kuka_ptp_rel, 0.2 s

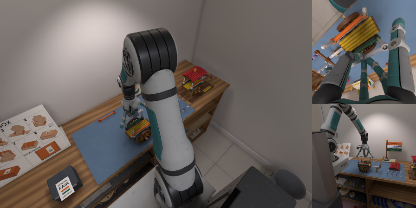R joints 15 24 116 -1 41 -15, 514 -120 182, -1 -1 -100, 100 1 -1, 8, tips 0 -11 147, 98 -32 142, 7 10 147, -7 10 147, -100 -32 140. Torso joints 742. Base. Camera 2 135 887, 51 -43 -74, -65 -76 0

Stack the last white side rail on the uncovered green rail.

PTP_REL {A1 0.02, A2 2.13, A3 0.09, A4 -0.03, A5 -2.22, A6 0.02}
GRIP(0.0)
